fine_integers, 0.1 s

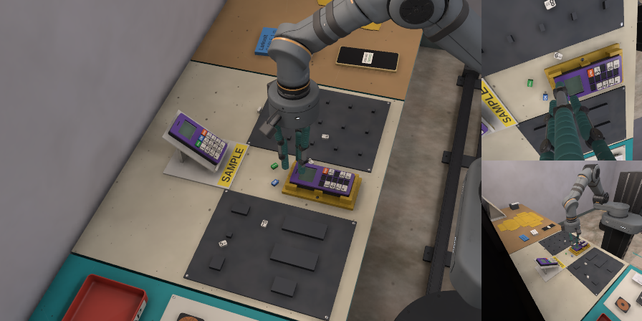R 496 -62 844, -4 8 -100, -92 -40 1, 28. Camera 265 735 1830, 27 -59 -76, -94 -34 -7
49629,-6226,84372,-25914,16908,1230,2821

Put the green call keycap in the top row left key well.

51915,-7193,83995,-28854,11462,600,2824
